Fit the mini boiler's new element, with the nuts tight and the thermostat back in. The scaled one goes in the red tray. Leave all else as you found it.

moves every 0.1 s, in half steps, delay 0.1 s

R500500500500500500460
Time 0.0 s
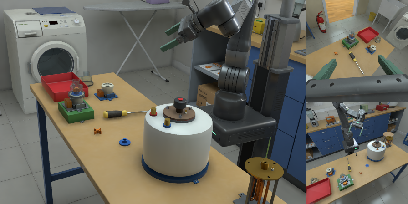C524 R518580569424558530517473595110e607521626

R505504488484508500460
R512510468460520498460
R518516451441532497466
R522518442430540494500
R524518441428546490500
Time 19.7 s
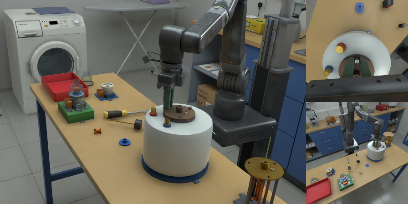C524 R522621511500600500557500582016e579528576

R499498503500616500500
R501498502500616500500
R501498502500616500500
R502500503500616500500
R501498502500616500500
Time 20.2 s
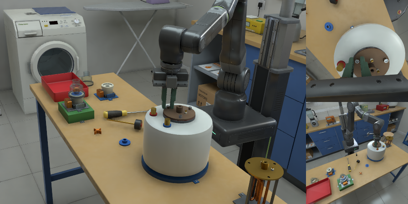C524 R522621511500600500599500487016e579528576

R501498502498616501500
R501498502498616501500
R502498503499616498500
R501498502499616498500
R499500503500614500500
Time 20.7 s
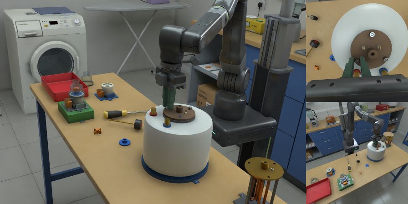C524 R522621511500600500534500406016e579528576

R501498502500614500500
R501498502500616500500
R501498502500616500500
R501498502498616501500
R501498502498616501500
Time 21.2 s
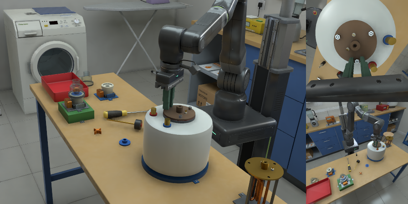C524 R522621511500600500432500426016e579528576

R502498503500608500484
R499500503500568500500
hold
R501498502
R502498503500500500500
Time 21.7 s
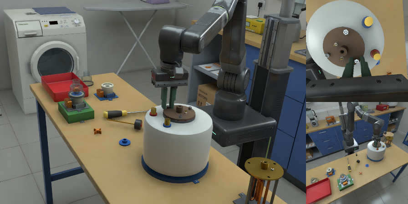C524 R522621511500600500405500470016e579528576

hold
hold
hold
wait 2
R501498502500452500500
R501498502500402500500
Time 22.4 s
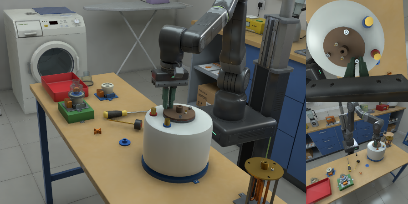C524 R522621511500600500410500457009e579528576

R501498502500386500500
R501498502500386500500
R501498502500384500500
R502498503500384500500
R502498503500384500500
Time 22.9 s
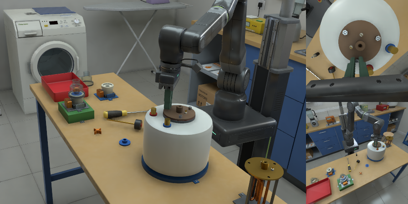C524 R522621511500600500496500400009e579528576

R502498503500384500500
R502498503500384500500
R500500504500384500500
R500500504500384500500
R500500504500384500500
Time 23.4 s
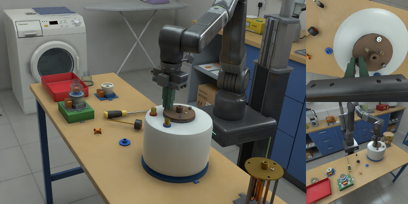C524 R522621511500600500587500451009e579528576

R500500504501384502500
R500500504501386502500
R500500504500386500500
R500500504500384500500
R500500504501384502500
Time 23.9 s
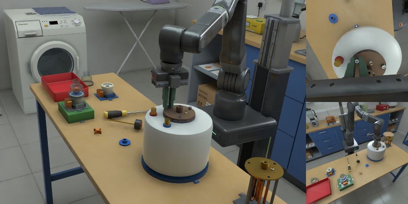C524 R522621511500600499584500554009e579528576

R500500504501384502500
R500500504500384500500
R500500504500384500500
R499500503501384502500
R499500503501384502500
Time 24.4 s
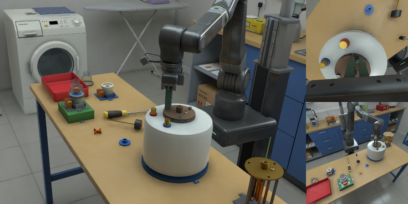C524 R523621511500600500490500600009e579528576

R499500503500384500500
R499500503500392500510
R499500503500434500507
R499500503500476500500
hold
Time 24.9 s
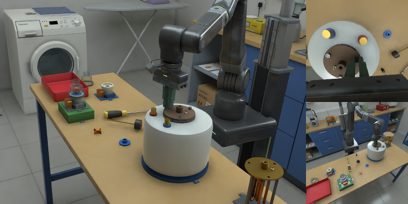C524 R522621511500600500426500567019e579528576

hold
hold
hold
hold
R501498502500548500500
R501498502500598500500
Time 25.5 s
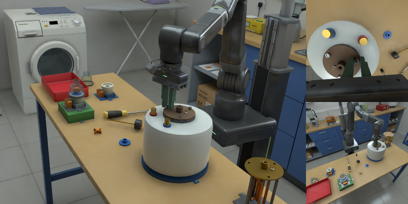C524 R522621511500600500436500577016e579528576

R501498502500614500500
R501498502500616500500
R501498502500616500500
R499498503500616500500
R499498503500616500500
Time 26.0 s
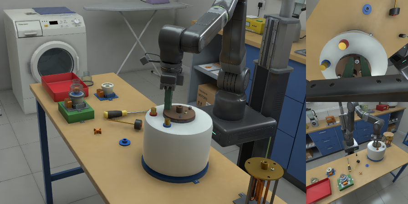C524 R522621511500600500538500592016e579528576

R501500502500616500500
R501500502500616500500
R502498503500616500500
R502498503500616500500
R501498502500614500500
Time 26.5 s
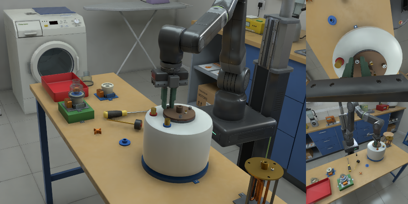C524 R522621511500600500600500508016e579528576

R501498502500614500500
R501498502500616500500
R501498502500616500500
R501498502500616500500
R501498502500616500500
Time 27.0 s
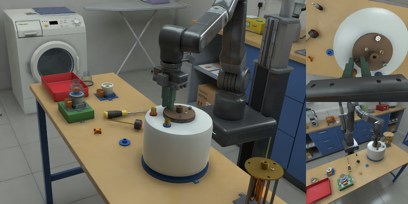C524 R522621511500600500554500416016e579528576

R499500503500616500500
R499500503500616500500
R501498502498616501500
R502498503498616501500
R502498503500616500500
